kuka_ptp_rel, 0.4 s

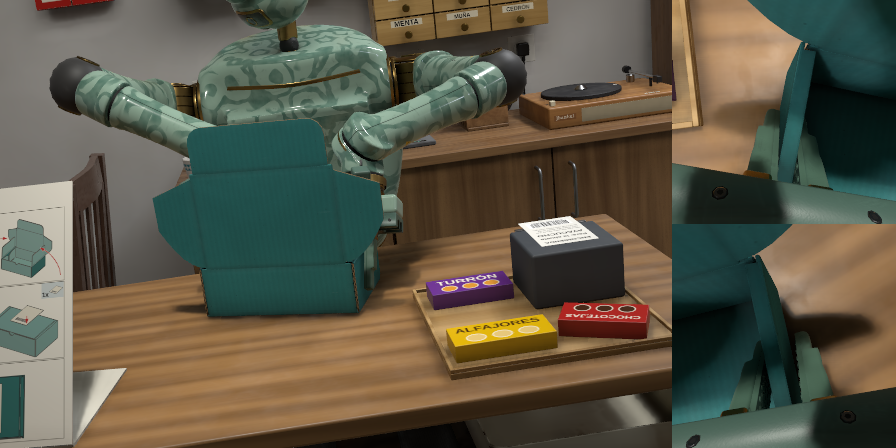R joints 129 23 -123 105 -129 78 81, 603 -135 870, 48 -15 -86, -29 -96 0, 20. L joints 112 24 -103 88 -128 71 35, 668 76 872, 49 -14 -86, -28 -96 -1, 9. Torso joints 195. Base. Camera 1850 63 1300, -96 -1 -28, 3 99 -13

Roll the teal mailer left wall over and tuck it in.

R: PTP_REL {A1 4.84, A2 0.71, A3 1.99, A4 4.59, A5 2.52, A6 3.84, A7 -0.50}
R: GRIP(25.7)
L: PTP_REL {A1 4.53, A2 3.32, A3 0.78, A4 6.80, A5 1.08, A6 4.04, A7 0.18}
L: GRIP(26.3)
